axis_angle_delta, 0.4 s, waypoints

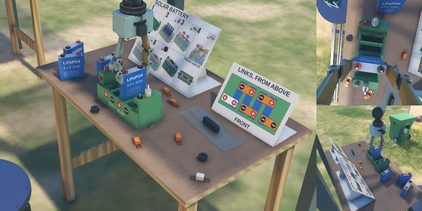R 520 -524 969, 0 0 -100, 100 1 0, 99. Base. Camera -320 -1713 1787, 53 65 -55, 79 -61 3

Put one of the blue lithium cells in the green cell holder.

position: 0.0 0.0 -3.0; gripper: 9.0
base: 0.0 0.0 0.0
